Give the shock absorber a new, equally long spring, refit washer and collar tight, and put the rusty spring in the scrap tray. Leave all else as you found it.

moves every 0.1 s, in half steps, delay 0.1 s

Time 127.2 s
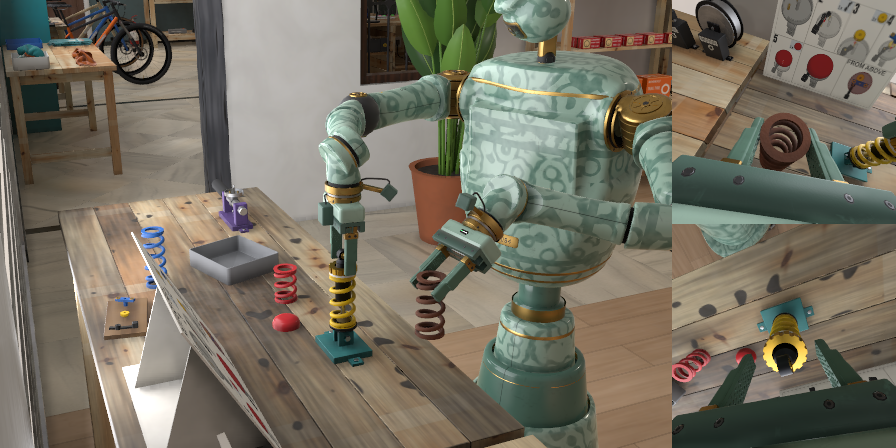C520 R501639595499600498528499404075e509583668 L536631552431560459449500586050e643607556

R487432517475494512500 L515392515
R478438528469494514500 L515394515
R474446536467494514500 L515396515
R471454544467492516500 L515402513
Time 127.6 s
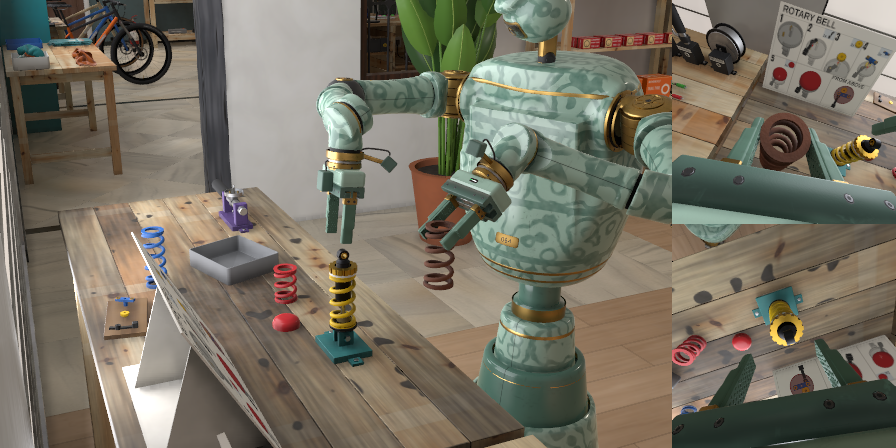C520 R497625599490597479532483407075e498578685 L540609555431560460450500586050e642596554

R469460550467492516500 L513426511
R470466552467492516500 L509452507
R468472552467494516500e477512606 L504474504
R466474554467494516500e485518607
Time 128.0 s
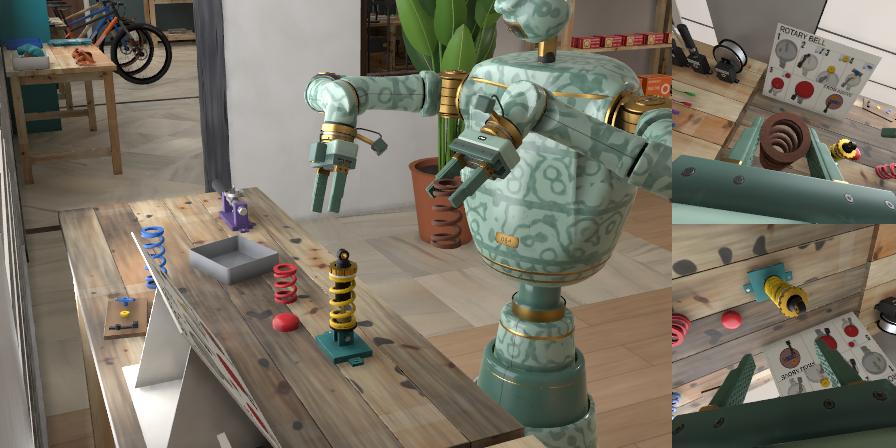C520 R490617609480587454541465416075e491580708 L542595557431560460450500586050e641590553

R468478554469494516500
R470480554473494516500
R475486546481496511500 L500498502
R480492535488498507500
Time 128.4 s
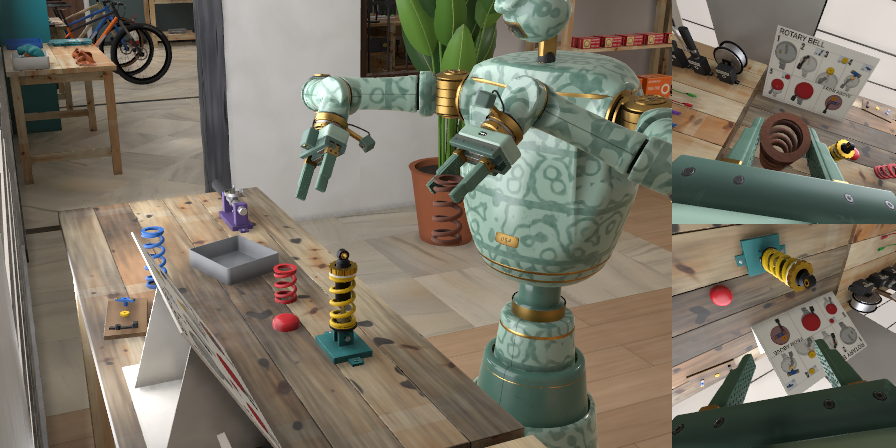C520 R483612620472572437549454426075e490585727 L542595557431560460450500586050e641590553

R489496519
hold
hold
B500499499
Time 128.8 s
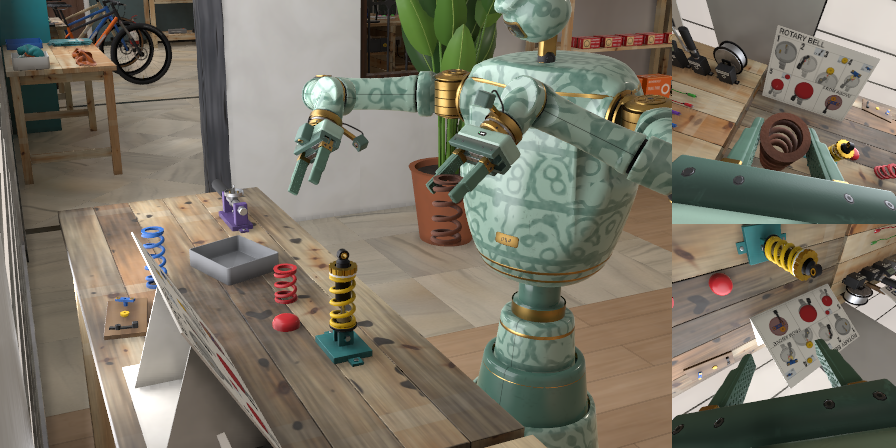C520 R481612624471569434550452428075e491586731 L542595557431560460450500586050e641590553

B501495492
B502488479
B502480464
B503472452
